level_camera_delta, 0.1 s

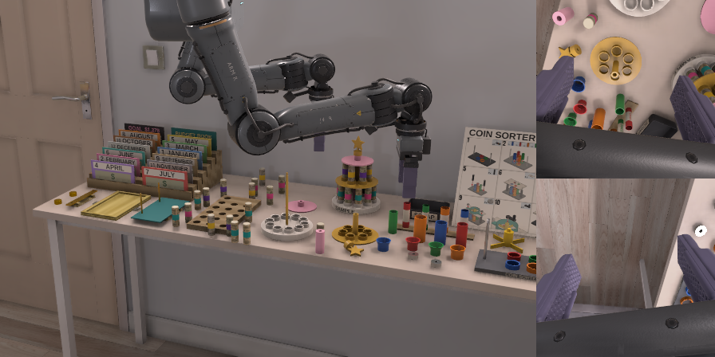R 314 537 1516, 0 100 0, 9 0 100, 94. L 141 543 1900, 0 100 0, 9 0 100, 94. Base. Camera 824, 0 32 95, 100 1 0

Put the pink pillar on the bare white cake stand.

R500500500 L496512490499498495460 B500500500
